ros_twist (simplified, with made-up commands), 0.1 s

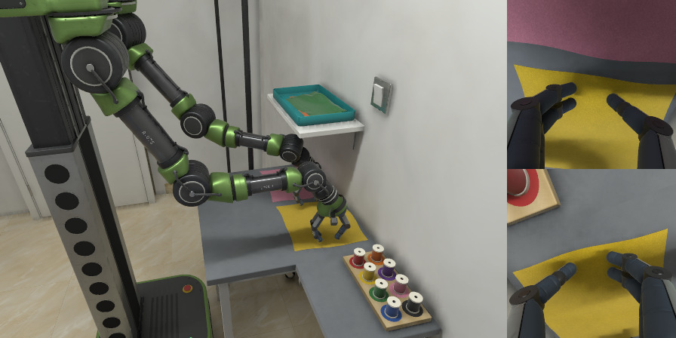R 659 -256 34, -1 0 -100, -97 22 1, 40, tips 0 -29 145, 12 28 147, -12 28 146. L 663 -47 35, -1 0 -100, 100 0 -1, 40, tips 0 29 145, 12 -28 147, -12 -28 147. Base. Camera 263 -1042 777, 17 85 -50, 98 -21 -3

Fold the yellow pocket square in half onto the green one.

right_twist: {linear: {x: 0.009, y: 0.001, z: -0.003}, angular: {x: 0.00, y: 0.00, z: 0.00}}
right_gripper: {position: 0.040}
right_thumb: {thumb_x: 0.000, thumb_y: 0.000, thumb_z: 0.000}
right_index: {index_x: 0.000, index_y: 0.000, index_z: 0.000}
right_middle: {middle_x: 0.000, middle_y: 0.000, middle_z: 0.000}
left_twist: {linear: {x: 0.015, y: -0.004, z: -0.001}, angular: {x: 0.00, y: 0.00, z: 0.00}}
left_gripper: {position: 0.040}
left_thumb: {thumb_x: 0.000, thumb_y: 0.000, thumb_z: 0.000}
left_index: {index_x: 0.000, index_y: 0.000, index_z: 0.000}
left_middle: {middle_x: 0.000, middle_y: 0.000, middle_z: 0.000}
cmd_vel: {linear: {x: 0.000, y: 0.000}, angular: {z: 0.00}}
